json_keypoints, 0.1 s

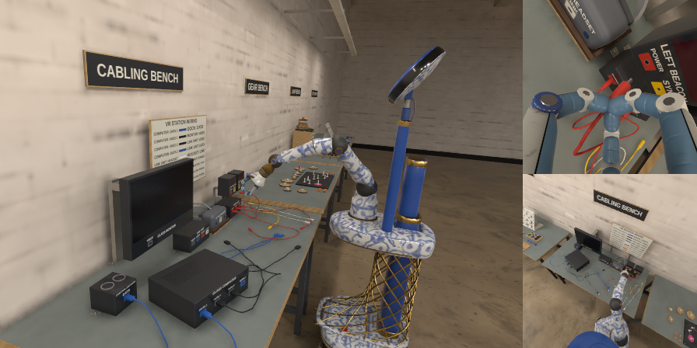R 685 217 170, 62 6 -78, 42 -86 27, 0, tips 0 -8 134, 5 4 130, -7 7 134. Base. Camera 98 1775 702, 30 -92 -24, -95 -32 6
{"arm": {"points": [610.5, 209.5, 263.1, 681.1, 225.5, 166.8, 689.6, 208.2, 172.3], "thumb": [0.0, -7.9, 133.6], "index": [4.9, 3.6, 130.5], "middle": [-7.3, 6.8, 134.2]}, "base": [0.0, 0.0, 0.000]}

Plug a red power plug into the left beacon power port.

{"arm": {"points": [620.4, 215.6, 259.2, 688.6, 236.0, 160.2, 704.0, 196.1, 172.5], "thumb": [0.0, 15.1, 111.6], "index": [-19.1, -11.4, 102.5], "middle": [20.6, -12.2, 99.1]}, "base": [0.0, -0.1, 0.000]}
